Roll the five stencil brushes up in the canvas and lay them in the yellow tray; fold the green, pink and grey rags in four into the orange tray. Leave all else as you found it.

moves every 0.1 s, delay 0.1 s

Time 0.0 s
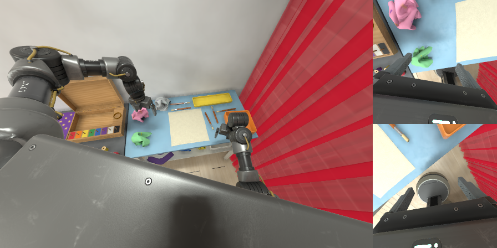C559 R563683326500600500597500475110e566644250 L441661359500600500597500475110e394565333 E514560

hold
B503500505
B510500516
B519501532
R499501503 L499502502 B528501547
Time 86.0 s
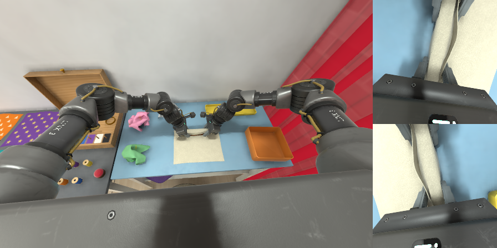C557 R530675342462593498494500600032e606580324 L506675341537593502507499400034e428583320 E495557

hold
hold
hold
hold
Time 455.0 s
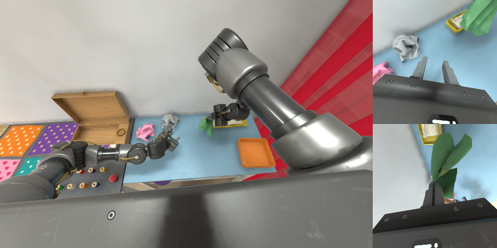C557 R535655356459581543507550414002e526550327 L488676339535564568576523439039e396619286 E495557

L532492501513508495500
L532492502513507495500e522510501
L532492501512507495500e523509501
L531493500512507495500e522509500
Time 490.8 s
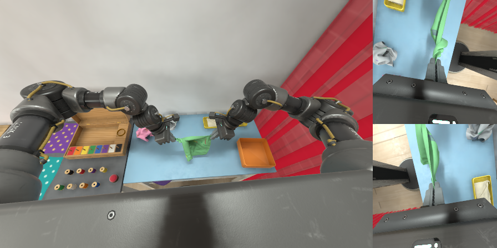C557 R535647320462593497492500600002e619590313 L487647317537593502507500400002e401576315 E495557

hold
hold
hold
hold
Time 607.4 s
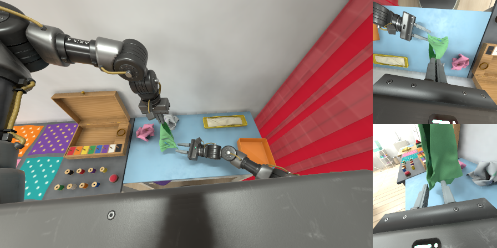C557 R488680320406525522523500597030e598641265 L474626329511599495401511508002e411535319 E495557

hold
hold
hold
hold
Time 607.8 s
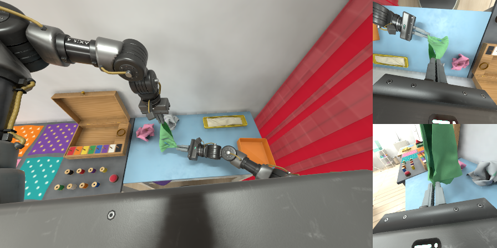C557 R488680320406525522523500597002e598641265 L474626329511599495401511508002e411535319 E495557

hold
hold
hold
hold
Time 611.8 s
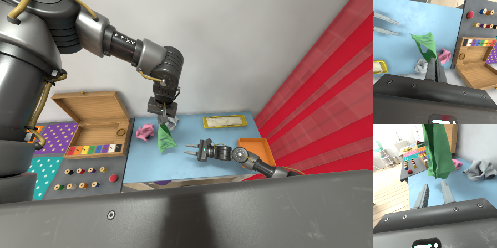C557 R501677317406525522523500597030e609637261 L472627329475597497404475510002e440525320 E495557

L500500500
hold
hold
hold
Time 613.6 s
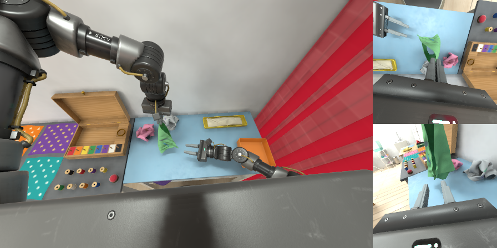C557 R501677317406525522523500597030e610637261 L472628329494600493401494509002e425527320 E495557

L499500499498499492500
L499500499498499492500
L499500500498499491500
L498500500498499491500
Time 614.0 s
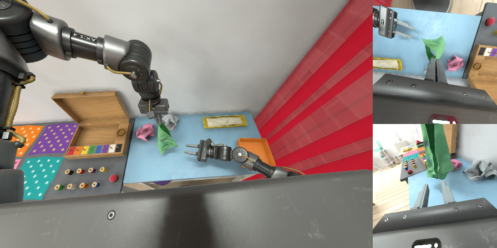C557 R501677317406525522523500597030e610637261 L471628329505599490400506507002e416529319 E495557

L498500500499499492500
L499500500499499492500
L500499500498499492500
L499499499498499492500
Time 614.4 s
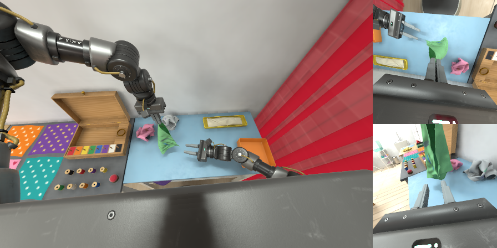C557 R501677317406525522523500597030e610637261 L471628329518598488402518505002e407532317 E495557

L499499500498499492500
L498500500498499492500
L499500500498500492500
L499500500498500493500
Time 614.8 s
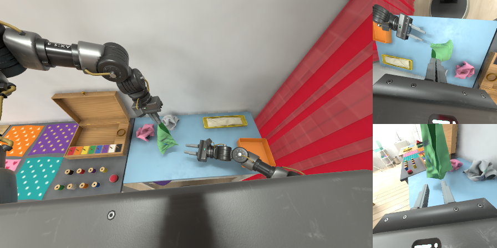C557 R501677317406525522523500597030e610637261 L470627329529595486405530503002e399536314 E495557

L500499500499499494500
L500499499499499495500
hold
L499500500499500498500e497498498
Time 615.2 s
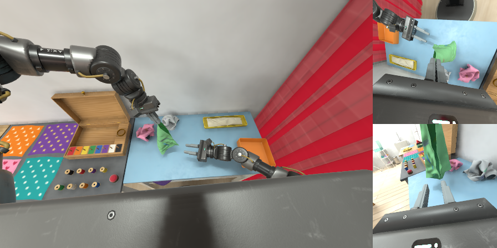C557 R501677317406525522523500597030e610637261 L470627329537591484408538502002e393539312 E495557

Le499498499
L500500500500500499500
hold
hold
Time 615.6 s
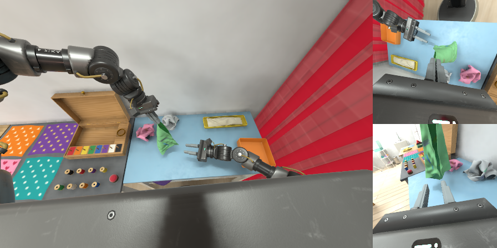C557 R501677317406525522523500597030e610637261 L470627329539591483408540502002e392539312 E495557

L500499500
hold
hold
hold
hold
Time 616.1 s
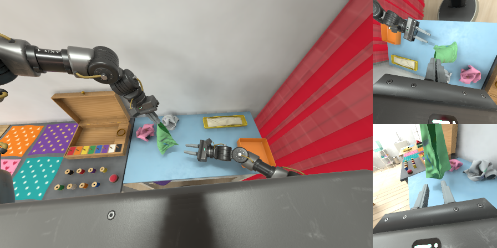C557 R501677317406525522523500597030e610637261 L470627329539591483408540502002e392539312 E495557

R499499500
R499498500
R497494501
R495490502500499500500
R491485503500498500500
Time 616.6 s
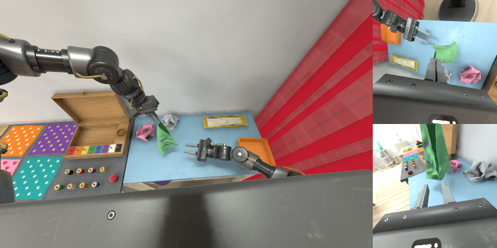C557 R500675317406525522523500597030e610637261 L470627329539591483408540502002e392539312 E495557

R489481504500497500500
R487478505500497500500
R487477504500497500500
R487477504500497500500
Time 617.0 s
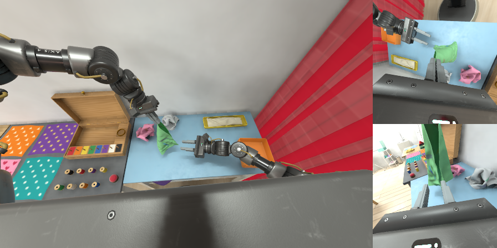C557 R495667319405525518519500598030e608637265 L470627329539591483408540502002e392539312 E495557

R487478504500496500500
R487477505500496501500
R487477505500497500500
R488478505500497500500
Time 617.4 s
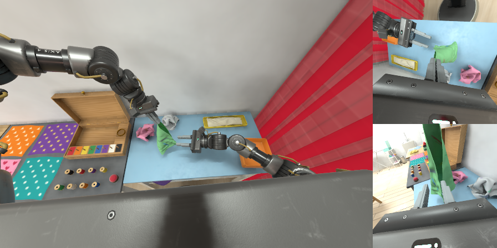C557 R490658321404524513514500599030e606636272 L470627329539591483408540502002e392539312 E495557

R488479504500497500500
R491483503500498500500
R493487502500498500500
R496492502
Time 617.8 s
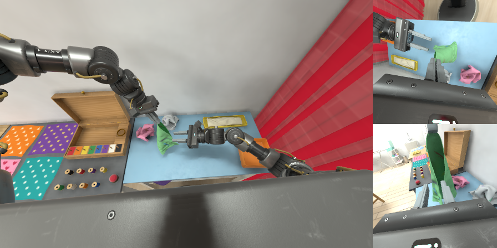C557 R485650322404525510510500599030e603634278 L470627329539590483408540502002e392539312 E495557

R498496501
hold
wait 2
R499500500
R497500500
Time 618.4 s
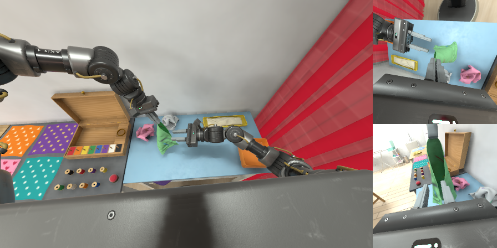C557 R484648323404525509510500600030e602634280 L470627329539591483408540502002e392539312 E495557

R493501500
R489502500
R486503500
R484504500500500500503
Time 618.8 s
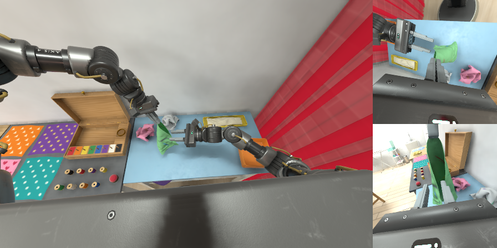C557 R482648323404525509510500600030e600635281 L470627329539591483408540502002e392539312 E495557

R484503500
R486503500
R489505500
R492507499
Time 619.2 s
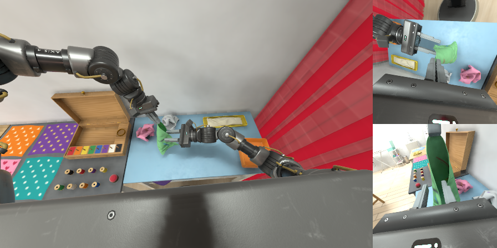C557 R475650323403524509509500600033e594636282 L470627329539591483408540502002e392539312 E495557

R497508498
R502510498
R505511498
R505512497
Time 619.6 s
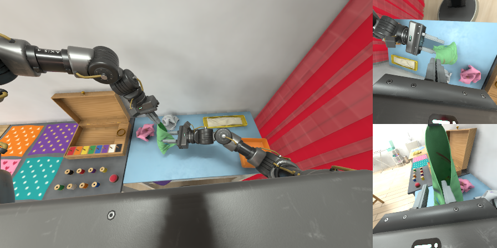C557 R473653323403524509510500600033e592637281 L470627329539590483408540502002e392539312 E495557

R505511497
R505511497500500500503
R505511498
R505512498
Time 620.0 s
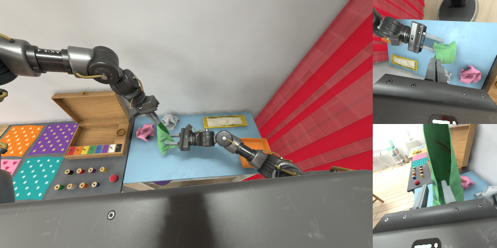C557 R476658322403525509510500600036e593638279 L470627329539591483408540502002e392539312 E495557

R504511498
R504511498
R505512498
R505512498
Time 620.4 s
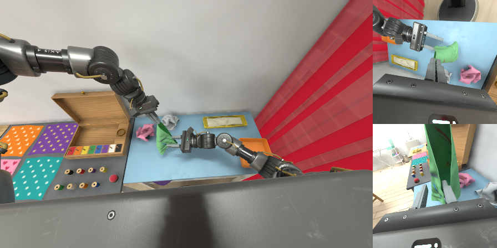C557 R477663321403524509510500600036e594638277 L470627329539591483408540502002e392539312 E495557

R505512499
R505511499
R505511499
R505512499
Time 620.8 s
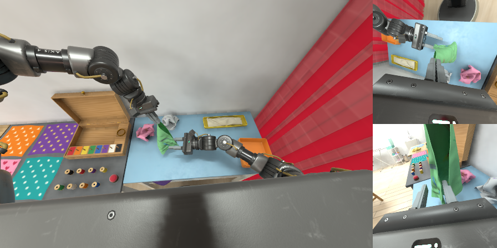C557 R479668320403524509510500600036e595639275 L470627329539591483408540502002e392539312 E495557

R505512499
R505511498
R505511498
R505512498
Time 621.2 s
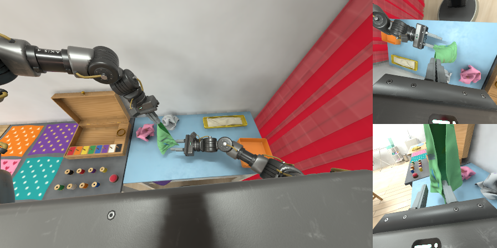C557 R482673320403524509510500600036e595639274 L470627329539591483408540502002e392539312 E495557

R505511498
R504509498
R502506499
R501503500
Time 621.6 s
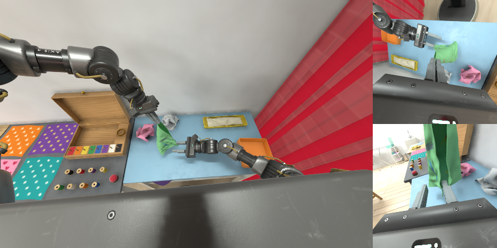C557 R484677319403524509510500600036e596639273 L470627329539591483408540502002e392539312 E495557

hold
R500501500
hold
hold
hold
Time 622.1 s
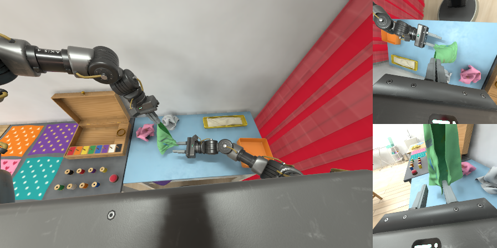C557 R484678319403524509510500600036e595639273 L470627329539591483408540502002e392539312 E495557

hold
hold
hold
hold
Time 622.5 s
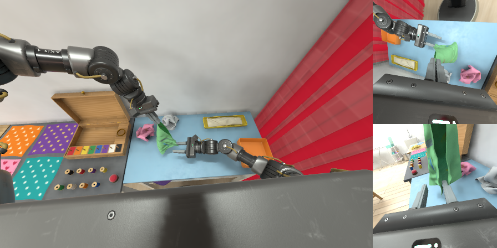C557 R484678319403524509510500600036e595639273 L470627329539591483408540502002e392539312 E495557

R501500502500500500488
R501501504500500500477
R501501505
R501501505500500500464
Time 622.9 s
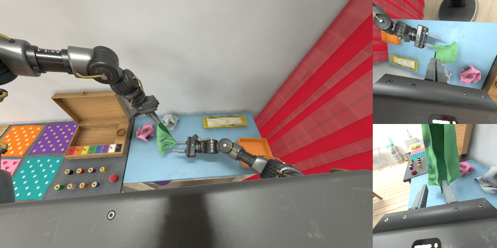C557 R484679320404525509510500600036e595639274 L470627329539591483408540502002e392539312 E495557

R501501505
R500501504
R500500503
hold
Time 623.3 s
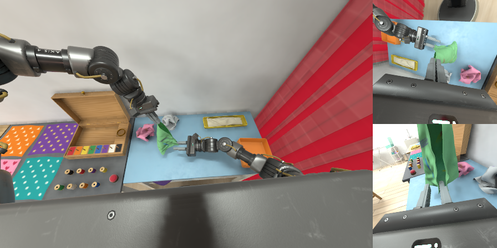C557 R484679322403525509510500600015e595639275 L470627329539591483408540502002e392539312 E495557

hold
hold
hold
hold
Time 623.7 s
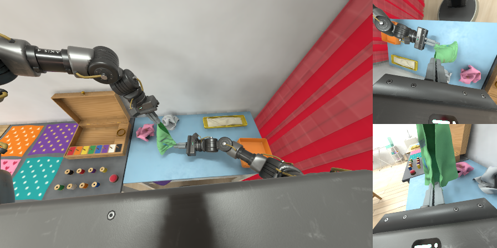C557 R484679322404525509510500600002e595639275 L470627329539591483408540502002e392539312 E495557

hold
hold
hold
hold
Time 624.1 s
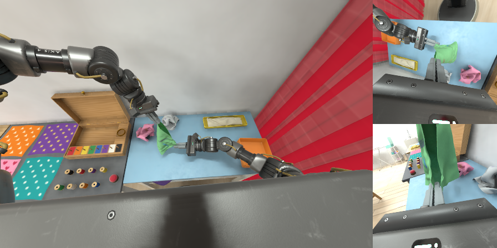C557 R484679322404525509510500600002e595639275 L470627329539591483408540502002e392539312 E495557

hold
hold
hold
hold
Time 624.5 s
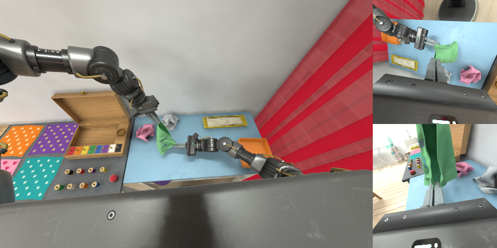C557 R484679322404525509510500600002e595639275 L470627329539591483408540502002e392539312 E495557

hold
hold
hold
hold
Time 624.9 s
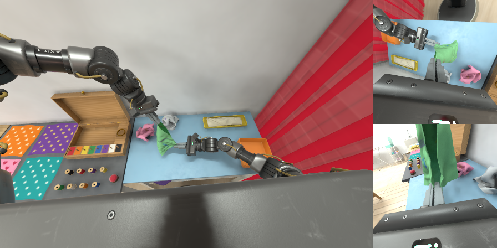C557 R484679322404525509510500600002e595639275 L470627329539591483408540502002e392539312 E495557

hold
hold
hold
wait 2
R502499499500500499500 L500500499500499500500
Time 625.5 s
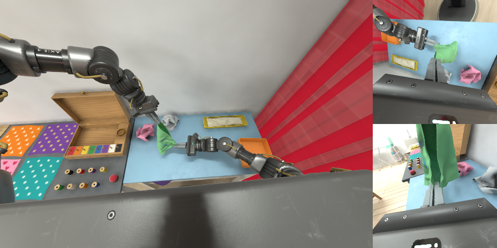C557 R484679322404525509510500600002e595639275 L470627329539591483408540502002e392539312 E495557

R503498499 L501500499499497500500
R505496499500499498500 L501500498499496500500
R507495499500499497500 L502499498499495500500
R509493499500499497500 L502499498499493500500
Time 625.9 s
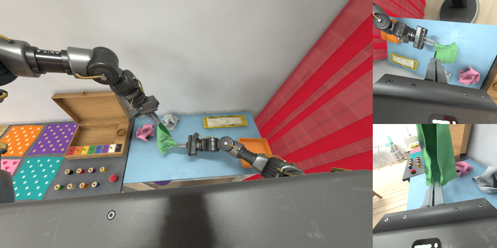C557 R486678322404527509509500600002e596638275 L470627328540590484408540498002e392539312 E495557

R511492498500499496500 L502499497498492501500
R512491499500499495500 L503499496498491501500
R513490499499499495500 L503499496498490501500
R514490498499499495500 L503500496498489501500
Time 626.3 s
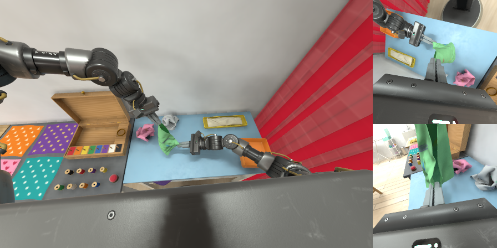C557 R491675321406533508508499600002e601636276 L471627327540590487409539485002e391540311 E495557

R514490498500499495500 L503500497497489500500
R514490498500499495500 L503499496497489500500
R514490498499499494500 L503499496498489501500
R514490498499499494500 L503500495498489501500
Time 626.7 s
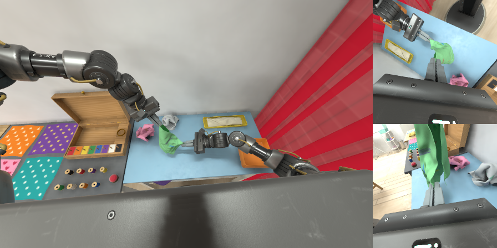C557 R497670321409540506507500600002e607633277 L472626326542590490412537469002e390541311 E495557

R515491498500499494500 L504500495497489500500
R514491497500498494500 L504500496497489500500
R515491497500498493500 L504501495496489500500
R515491497500498492500 L504502494496489499500e498502499
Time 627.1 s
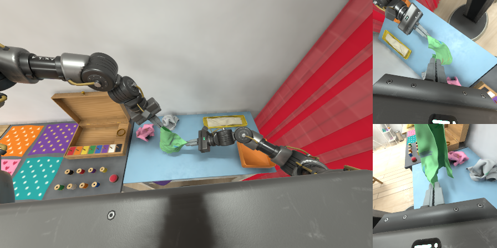C557 R503666320413548505505500600002e613629279 L474627324542590493418535454002e389542311 E495557

R516492497500497491500e512484513 L505502494496488499500
R516492496500497491500e510483515 L506502494496488498500
R516492496499497491500 L507502494496488498500
R516493496499497491500 L506503493495487498500
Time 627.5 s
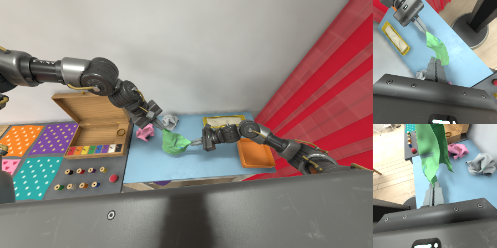C557 R510663318420559502502499600002e618622284 L476628322545589495428533439002e389543310 E495557

R517492497500496490500 L506502493495487498500
R516492496500496490500 L506503494495488498500
R517492496500496490500 L507503493495488498500
R516492496500497491500 L507503494496488498500
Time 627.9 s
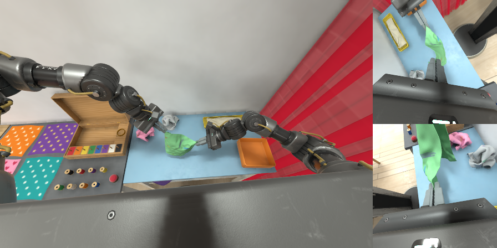C557 R517660317429570498497499600002e621616290 L479629319548588497442530424002e388547310 E495557

R516492496500497491500 L506504493496488498500
R515493496500498491500 L506506493495488498500
R514493497500498491500 L506507493494489498500
R513493496500498491500 L506508493494490498500
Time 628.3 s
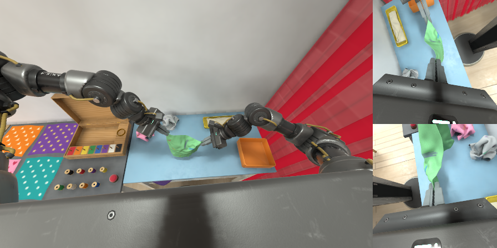C557 R523656315438579496493499600002e622610295 L482631316551586500457526413002e388551311 E495557

R512493496500499491500e499482517 L506508493495490498500
R512493496500499491500e499480518 L506509493495490497500
R512493496500499491500e497480518 L506510492495490497500
R512493495500500491500e496482517 L506511493494490497500
